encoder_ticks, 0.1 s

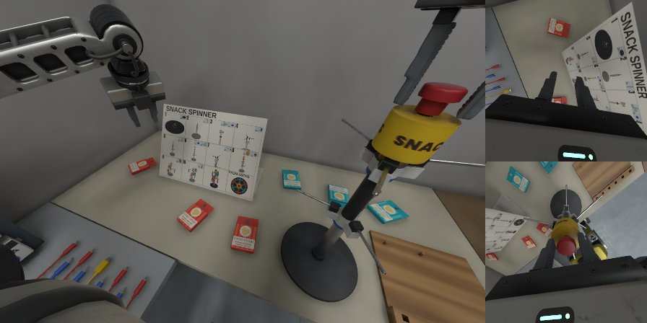R joints 143 29 -106 93 -44 100 89, 360 -109 443, -1 0 -100, -46 -89 0, 43. L joints 125 73 -107 109 -101 103 90, 424 427 303, 21 37 -91, 87 -50 0, 36. Torso joints 441. Base. Head 20 40. Camera 120 29 504, 72 26 -64, 34 -94 0
3676,2378,847,3107,1552,3187,3064,43,3465,2876,825,3287,899,3220,3077,36,441,0,0,2048,2275,2504

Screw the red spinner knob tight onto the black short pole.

3620,2389,921,3109,1512,3222,2776,43,3464,2876,824,3287,899,3219,3077,36,442,0,0,2048,2274,2504
